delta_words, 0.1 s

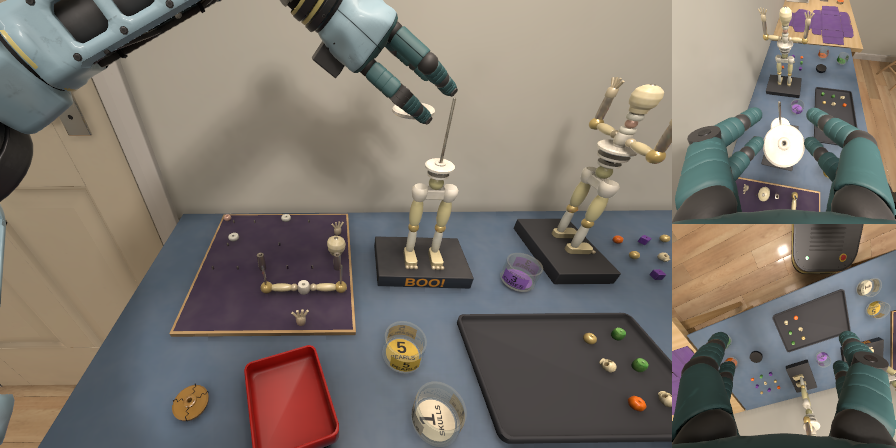R 375 104 127, 0 100 0, -94 0 34, 112, tips 19 -66 131, 19 66 131, -19 66 131, -19 -66 131. L 100 106 393, 77 62 12, 15 0 -99, 45, tips 19 31 131, 19 -30 131, -19 -31 131, -19 32 131. Base. Head 20 37. Camera 403, 0 61 80, 100 0 0

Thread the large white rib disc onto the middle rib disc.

R right 0 tipaway 0i500500500m500500500r500500500 L right 43 up 27 away 13 ccw 2 open 1t500500500i500500500m500505500r500495500 B500500500
